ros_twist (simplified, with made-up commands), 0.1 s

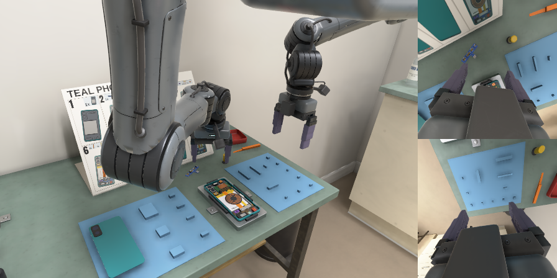R 236 -245 148, 1 -1 -100, 100 0 1, 94. L 363 -55 72, 19 -14 -97, -57 -82 1, 86. Base. Camera -221 378 521, 71 -52 -47, -57 -82 4

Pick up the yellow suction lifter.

right_twist: {linear: {x: 0.000, y: 0.000, z: 0.000}, angular: {x: 0.00, y: 0.00, z: 0.00}}
right_gripper: {position: 0.094}
left_twist: {linear: {x: 0.090, y: -0.199, z: -0.008}, angular: {x: -0.01, y: -0.05, z: -0.38}}
left_gripper: {position: 0.086}
cmd_vel: {linear: {x: 0.000, y: 0.000}, angular: {z: 0.00}}
